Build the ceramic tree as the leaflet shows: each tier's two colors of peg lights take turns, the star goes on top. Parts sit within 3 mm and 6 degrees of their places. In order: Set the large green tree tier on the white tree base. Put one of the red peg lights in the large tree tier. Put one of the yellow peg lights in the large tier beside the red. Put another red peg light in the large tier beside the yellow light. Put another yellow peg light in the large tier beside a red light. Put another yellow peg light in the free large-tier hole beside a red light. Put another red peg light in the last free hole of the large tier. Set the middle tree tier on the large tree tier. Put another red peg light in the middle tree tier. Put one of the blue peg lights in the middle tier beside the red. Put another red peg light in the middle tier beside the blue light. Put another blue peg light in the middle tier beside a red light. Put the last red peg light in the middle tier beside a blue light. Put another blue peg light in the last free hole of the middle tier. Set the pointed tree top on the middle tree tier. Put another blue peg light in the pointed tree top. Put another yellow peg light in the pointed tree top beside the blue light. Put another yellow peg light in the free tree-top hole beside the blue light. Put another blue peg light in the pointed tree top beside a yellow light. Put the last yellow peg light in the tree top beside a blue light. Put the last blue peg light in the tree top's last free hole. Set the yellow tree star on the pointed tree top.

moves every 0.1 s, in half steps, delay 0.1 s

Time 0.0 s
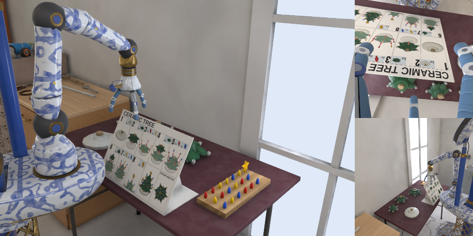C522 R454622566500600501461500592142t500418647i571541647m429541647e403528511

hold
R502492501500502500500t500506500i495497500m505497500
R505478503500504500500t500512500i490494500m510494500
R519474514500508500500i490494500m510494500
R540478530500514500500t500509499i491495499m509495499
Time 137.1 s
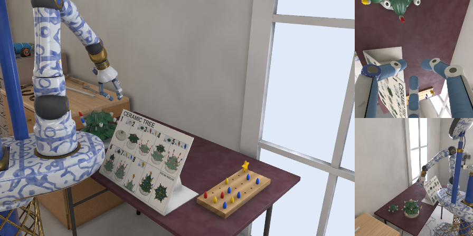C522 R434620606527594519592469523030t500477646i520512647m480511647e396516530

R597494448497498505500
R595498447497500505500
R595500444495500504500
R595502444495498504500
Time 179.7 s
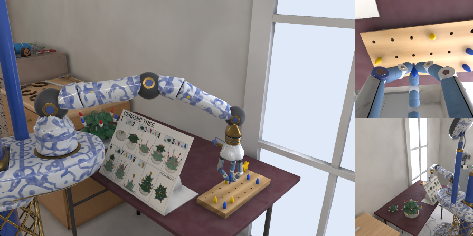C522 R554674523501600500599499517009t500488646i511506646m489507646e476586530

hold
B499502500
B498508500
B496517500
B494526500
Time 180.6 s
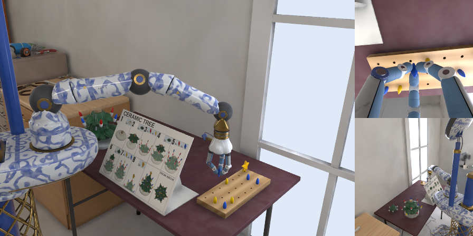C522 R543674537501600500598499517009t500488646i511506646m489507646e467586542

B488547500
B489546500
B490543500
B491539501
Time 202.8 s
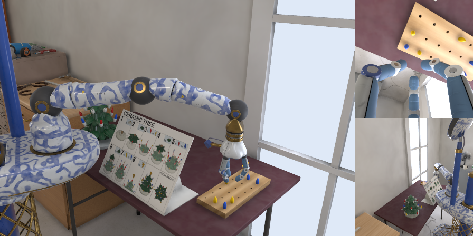C522 R550663502500600500574500567029t500477646i519511646m480512646e471588519

R483564486e498506515
R487544491
R490526496
R494512498
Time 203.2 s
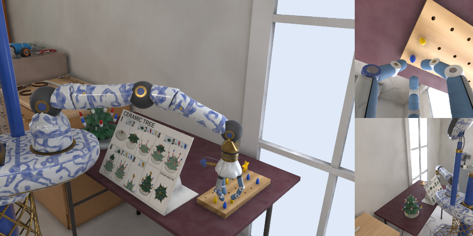C522 R547678499501600500574499567029t500477646i519511646m480512646e472592520

hold
hold
hold
R500518500t500502500i498499500m502499500
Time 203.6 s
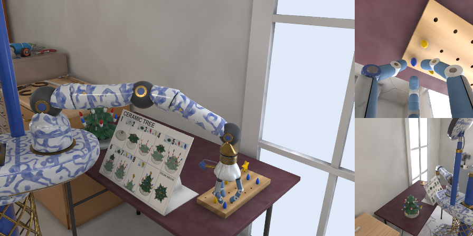C522 R546680498501600500574499567029t500477646i519511646m480512646e472592520

R500534500t500504500i496498500m504498500
R501536498
R500526500t500504500i496498500m504498500
R500514500t500504500i496498500m504497500
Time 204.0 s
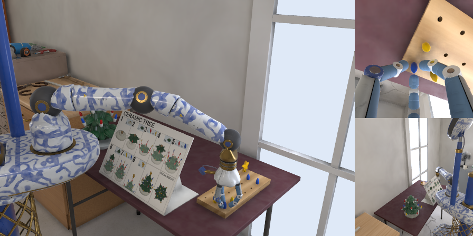C522 R546686498500600500574500567022t500481646i516510646m483510646e472596519

R500504500t500504500i496498500m504497500
Rt500504500i496497500m504497500
Rt500504500i496497500m504498500
Rt500504500i496497500m504498500
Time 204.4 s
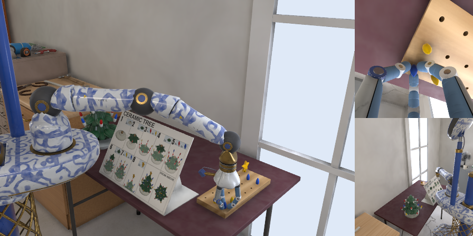C522 R546687498501600500574499567012t500486646i512507647m488507647e472597519

R500498500t500501500i499499500m501500500
R500492500t500503498i495497497m505497497
R500482500t500506496i491495494m509495494
R500464500t500508496i489494493m511493493
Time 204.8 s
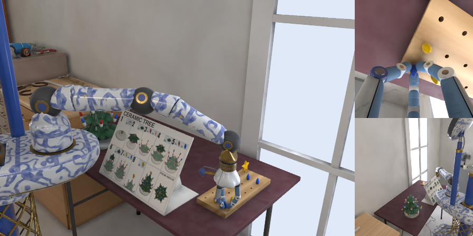C522 R546686498501600500574499567010t500486646i511506647m489506647e472597519

R500454500t500508496m510494494
R500468500
R500488500
R500498500
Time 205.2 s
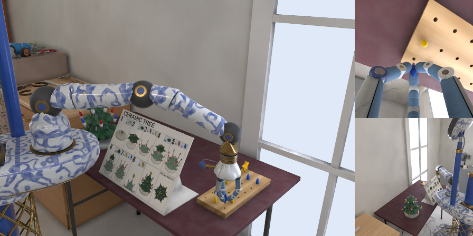C522 R546679498501600500574499567009t500487646i510506646m489506646e472591520

hold
R500498500
R501484498
R502466497
R502446497499500497500
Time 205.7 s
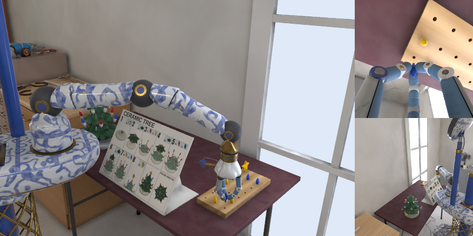C522 R546676498501600500574499567009t500487646i510506646m489506646e472590520

R501428498
R498408503498500499500
R493398507
R485394516498500499500e478430531
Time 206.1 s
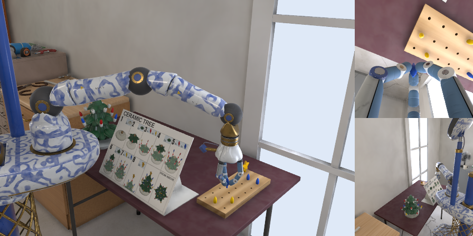C522 R546657499502600499574499567009t500487646i510506646m489506646e469576522

R477396525498500499500
R469402534498500499500
R463408540498500499500
R454414549498500499500
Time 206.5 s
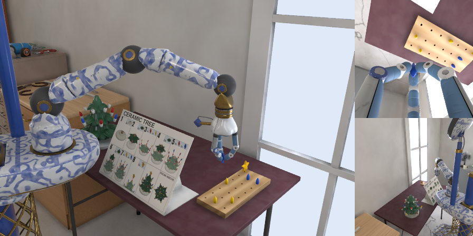C522 R540635505505600498574498567009t500487646i510506646m489506646e461558531

R448420555497500501500
R444428559496500500500
R440436564497500498500
R437442569e426440545
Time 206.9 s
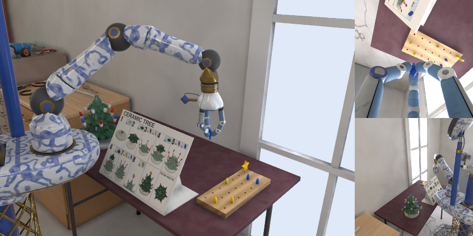C522 R529621516506600496574498567009t500487646i510506646m489506646e450545539

R433448571498500499500
R432454573497500498500
R429460574496500500500
R428464575496500500500
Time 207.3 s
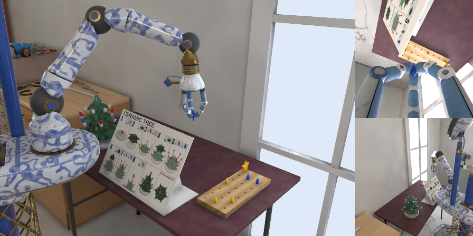C522 R514610531509599495574497567009t500487646i510506646m489506646e433532546

R427468577497500498500
R426472576
R424476578498500499500
R426480579497500498500i491494495
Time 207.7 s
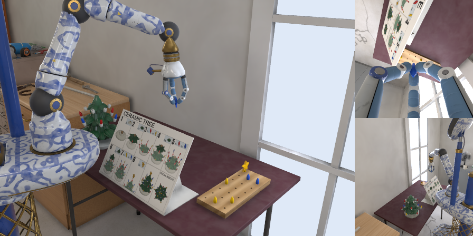C522 R498603547511599493574496567009t500487646i510506646m489506646e415523547

R426482579497500498500
R424484578497500498500
R424486578497500498500
R423490576497500498500
